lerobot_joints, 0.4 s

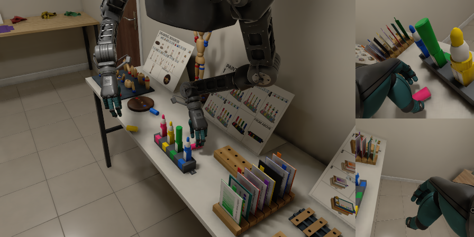R joints -22 56 -35 133 30 -41 5, 231 -128 1026, -11 10 -99, 65 76 1, 40, tips 15 19 124, 24 74 126, 6 75 126, -10 40 66. L joints -33 7 -67 80 -50 -96 151, -28 52 850, 0 0 -100, -35 -93 0, 50, tips 15 -15 124, 23 -79 125, 7 -80 125, -10 -41 66. Torso joints 631. Base. Camera 683 705 1585, -57 -62 -54, -74 67 1
{"right_j1.pos": -21.9, "right_j2.pos": 55.7, "right_j3.pos": -35.5, "right_j4.pos": 132.8, "right_j5.pos": 29.8, "right_j6.pos": -41.0, "right_j7.pos": 5.4, "right_grip.pos": 42, "right_thumb_x.pos": 15.5, "right_thumb_y.pos": 19.1, "right_thumb_z.pos": 124.1, "right_index_x.pos": 23.6, "right_index_y.pos": 74.2, "right_index_z.pos": 125.7, "right_middle_x.pos": 6.2, "right_middle_y.pos": 74.7, "right_middle_z.pos": 125.7, "right_ring_x.pos": -9.8, "right_ring_y.pos": 40.5, "right_ring_z.pos": 66.0, "left_j1.pos": -32.7, "left_j2.pos": 6.9, "left_j3.pos": -66.7, "left_j4.pos": 80.3, "left_j5.pos": -49.7, "left_j6.pos": -96.0, "left_j7.pos": 151.3, "left_grip.pos": 52, "left_thumb_x.pos": 14.6, "left_thumb_y.pos": -14.9, "left_thumb_z.pos": 124.1, "left_index_x.pos": 23.4, "left_index_y.pos": -79.3, "left_index_z.pos": 125.3, "left_middle_x.pos": 6.6, "left_middle_y.pos": -79.6, "left_middle_z.pos": 124.9, "left_ring_x.pos": -9.8, "left_ring_y.pos": -40.5, "left_ring_z.pos": 66.1, "t1.pos": 631.1, "forward.pos": 0.0, "left.pos": 0.0, "turn_left.pos": 0.0}

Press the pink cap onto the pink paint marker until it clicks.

{"right_j1.pos": -28.2, "right_j2.pos": 51.4, "right_j3.pos": -32.1, "right_j4.pos": 134.7, "right_j5.pos": 13.2, "right_j6.pos": -44.3, "right_j7.pos": 11.2, "right_grip.pos": 42, "right_thumb_x.pos": 15.4, "right_thumb_y.pos": 19.4, "right_thumb_z.pos": 124.1, "right_index_x.pos": 23.4, "right_index_y.pos": 74.9, "right_index_z.pos": 125.9, "right_middle_x.pos": 6.2, "right_middle_y.pos": 74.7, "right_middle_z.pos": 125.7, "right_ring_x.pos": -9.8, "right_ring_y.pos": 40.5, "right_ring_z.pos": 66.2, "left_j1.pos": -32.7, "left_j2.pos": 6.9, "left_j3.pos": -66.7, "left_j4.pos": 80.3, "left_j5.pos": -49.8, "left_j6.pos": -95.9, "left_j7.pos": 151.2, "left_grip.pos": 51, "left_thumb_x.pos": 14.7, "left_thumb_y.pos": -14.7, "left_thumb_z.pos": 124.1, "left_index_x.pos": 23.4, "left_index_y.pos": -78.8, "left_index_z.pos": 125.3, "left_middle_x.pos": 6.6, "left_middle_y.pos": -79.6, "left_middle_z.pos": 124.8, "left_ring_x.pos": -9.8, "left_ring_y.pos": -40.5, "left_ring_z.pos": 65.4, "t1.pos": 631.1, "forward.pos": 0.0, "left.pos": 0.0, "turn_left.pos": 0.0}
